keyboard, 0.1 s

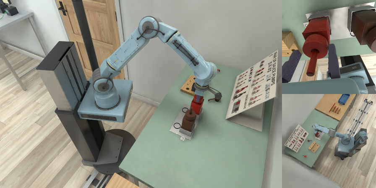R 272 762 688, 0 100 0, -44 0 -90, 61. Base. Camera 925, -3 72 70, 100 4 0

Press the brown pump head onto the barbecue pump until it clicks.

> r11
